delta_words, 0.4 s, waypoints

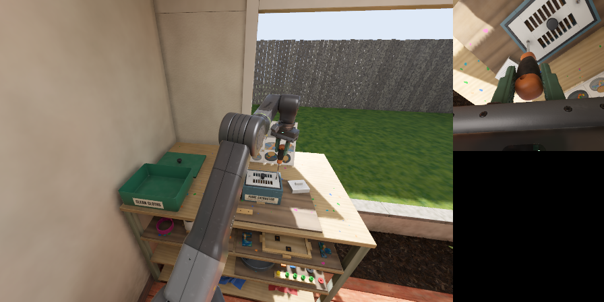R 259 429 710, 0 100 2, -73 -1 68, 33. Camera 1577, 0 52 86, 100 0 0

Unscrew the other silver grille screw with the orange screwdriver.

R up 4 ccw 1 close 5
